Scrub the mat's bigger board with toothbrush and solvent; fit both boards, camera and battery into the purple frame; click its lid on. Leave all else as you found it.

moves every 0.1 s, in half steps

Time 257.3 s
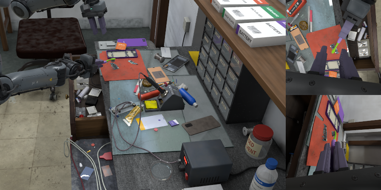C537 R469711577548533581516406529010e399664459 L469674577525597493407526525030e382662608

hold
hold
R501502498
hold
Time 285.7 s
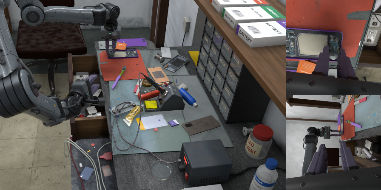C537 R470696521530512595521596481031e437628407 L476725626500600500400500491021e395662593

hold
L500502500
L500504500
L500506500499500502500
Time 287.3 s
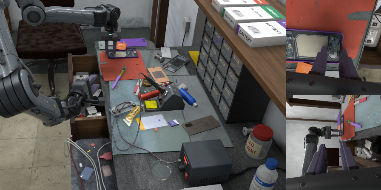C537 R469696521530512595521596481031e437628407 L476727626499600500400499491028e396662592

L500494500
L500486500
L500482500
L500484500
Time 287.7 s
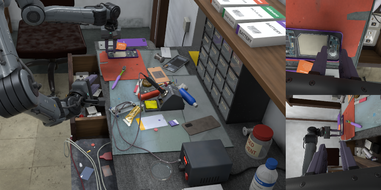C537 R469696521530512595521596481031e437628407 L476725626499600500400499491028e395662593

L500490500
hold
hold
L511502501500500500472
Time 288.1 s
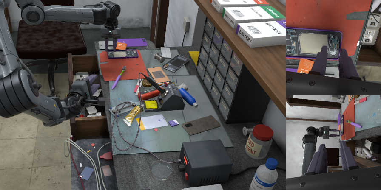C537 R469696521530512595521596481031e437628407 L476723626499600500400499491028e395662594

L524502503
L543502506
L561504509
L576506509
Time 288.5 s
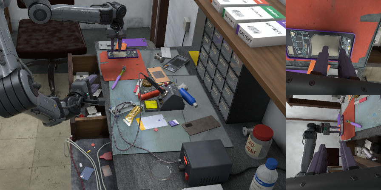C537 R469696521530512595521596481031e437628407 L485724628499600500400499491017e404660595

L578506509
L569508507501500498500
L554510505
L532512503
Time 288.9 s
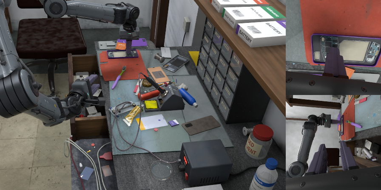C537 R470696521530512595521596481031e437628407 L500726629499600500400499491000e420652596

L515510502
L504508501
L501506502
hold
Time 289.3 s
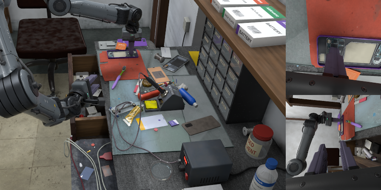C537 R469696521530512595521596481031e437628407 L502728630500600500400500491000e423651597

L499504502
L497504503
hold
hold
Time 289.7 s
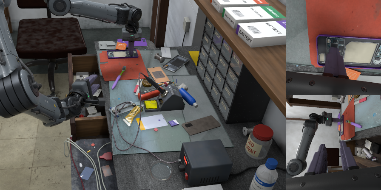C537 R469696521530512595521596481031e437628407 L502728630500600500400500491000e423651597

L498500501
L498492501
L500484500
L500478500
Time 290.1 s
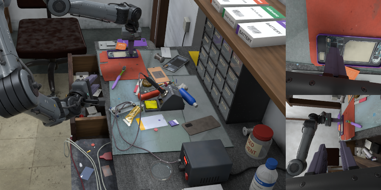C537 R469696521530512595521596481031e437628407 L502726630500600500400500491000e422651597

L500480500
L500488500
hold
hold
